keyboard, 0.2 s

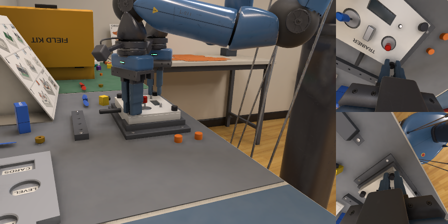R -34 177 771, 0 100 0, 100 0 -7, 15. L -78 178 589, 0 100 0, 70 0 -71, 15. Base. Camera 238, 1 30 95, 100 -3 0

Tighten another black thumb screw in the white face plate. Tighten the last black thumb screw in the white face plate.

R> d1 e18 z10 L> f1 e18 z15
